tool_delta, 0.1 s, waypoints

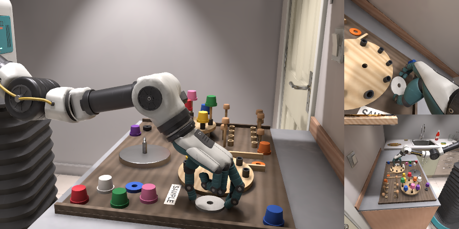R 75 324 592, 0 100 0, 95 0 -30, 54, tips 14 12 124, 24 81 125, 7 81 126, -10 40 66, -21 39 60. Base. Camera 350, 0 26 96, 100 0 0

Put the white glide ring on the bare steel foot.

R499500503499500502493t501506500i500495500m500495500r500500500l500500499 B500500500
